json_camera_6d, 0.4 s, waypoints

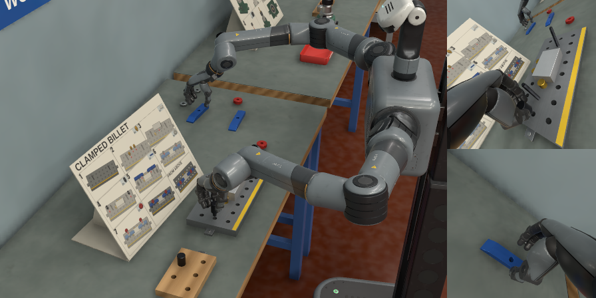R -91 -171 2243, 2 83 56, -90 -23 37, 46, tips 17 16 123, 26 78 125, 6 78 125, -15 78 121. L -22 153 1716, -2 80 60, 49 53 -69, 13, tips 17 -33 123, 25 -62 124, 6 -62 124, -13 -57 120. Camera 2025, -1 -83 -56
{"right": {"position": [-0.091, -0.171, 2.243], "rotation": [-0.440, 0.512, -0.738, -0.898, -0.234, 0.373], "gripper": 0.046, "thumb": [0.017, 0.016, 0.123], "index": [0.026, 0.078, 0.125], "middle": [0.006, 0.078, 0.125], "ring": [-0.015, 0.078, 0.121]}, "left": {"position": [-0.022, 0.153, 1.716], "rotation": [0.874, -0.278, 0.399, 0.486, 0.531, -0.694], "gripper": 0.013, "thumb": [0.017, -0.033, 0.123], "index": [0.025, -0.062, 0.124], "middle": [0.006, -0.062, 0.124], "ring": [-0.013, -0.057, 0.120]}}

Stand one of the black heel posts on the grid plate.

{"right": {"position": [-0.090, -0.166, 2.246], "rotation": [-0.441, 0.512, -0.737, -0.898, -0.240, 0.370], "gripper": 0.046, "thumb": [0.017, 0.016, 0.123], "index": [0.026, 0.078, 0.124], "middle": [0.006, 0.079, 0.125], "ring": [-0.016, 0.078, 0.121]}, "left": {"position": [-0.022, 0.153, 1.715], "rotation": [0.874, -0.277, 0.398, 0.485, 0.533, -0.693], "gripper": 0.000, "thumb": [0.020, -0.051, 0.117], "index": [0.024, -0.050, 0.120], "middle": [0.006, -0.055, 0.122], "ring": [-0.014, -0.058, 0.121]}}
